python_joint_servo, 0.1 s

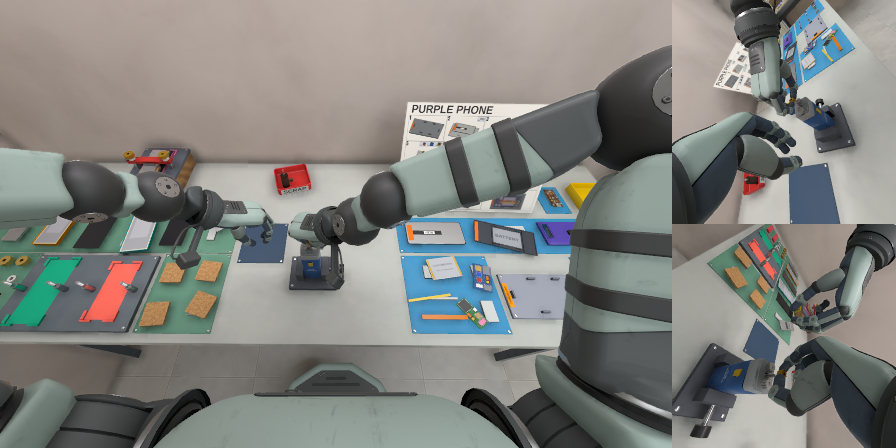R joints 131 12 58 125 28 14 -50, 401 56 155, 21 -5 -98, 39 92 4, 0, tips 15 31 90, 16 48 92, 5 38 54, -8 36 48. L joints 162 31 5 133 -3 -14 -69, 395 159 180, 1 0 -100, -49 87 -1, 12, tips 13 -27 105, 20 -52 105, 6 -52 106, -8 -34 55. Torso joints 750. Base. Head 0 55. Camera 126 1 622, 57 0 -82, 0 -100 0
right.servo_j([2.283, 0.204, 1.012, 2.182, 0.496, 0.252, -0.877])
right.gripper.move(0.000)
right.move_thumb(0.015, 0.031, 0.090)
right.move_index(0.016, 0.048, 0.092)
right.move_middle(0.005, 0.038, 0.054)
right.move_ring(-0.008, 0.036, 0.048)
left.servo_j([2.824, 0.549, 0.087, 2.324, -0.060, -0.241, -1.203])
left.gripper.move(0.012)
left.move_thumb(0.013, -0.027, 0.105)
left.move_index(0.020, -0.052, 0.105)
left.move_middle(0.006, -0.052, 0.106)
left.move_ring(-0.008, -0.034, 0.055)
torso.move(0.750)
base.move(0.000, 0.000, 0.000)
head.move(-0.001, 0.961)

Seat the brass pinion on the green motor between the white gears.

right.servo_j([2.281, 0.207, 1.010, 2.183, 0.494, 0.254, -0.879])
right.move_thumb(0.016, 0.033, 0.089)
right.move_index(0.016, 0.045, 0.090)
left.move_thumb(0.013, -0.027, 0.104)
left.move_index(0.020, -0.051, 0.105)
left.move_middle(0.006, -0.053, 0.105)
head.move(0.001, 0.960)
